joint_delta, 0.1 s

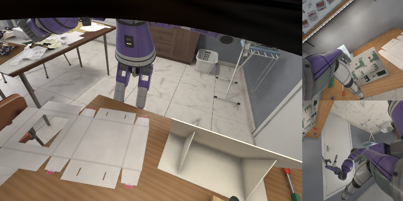R joints 86 28 -58 121 -55 34 3, 322 155 519, 12 87 47, -67 42 -61, 72, tips 15 -12 123, 15 106 124, 6 43 75, -10 40 66. L joints 8 77 58 108 85 -103 7, 340 481 443, 0 0 -100, -100 0 0, 72, tips 15 12 123, 15 -106 124, 6 -44 74, -10 -40 66. Torso joints 493. Base. Camera 874 281 607, -75 -10 -66, -21 97 10

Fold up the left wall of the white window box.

R489520487498509413588500t500500500i500500500m500500500r500500500 L500500500500500500500499t500500500i500500500m500500500r500500499 B500500500
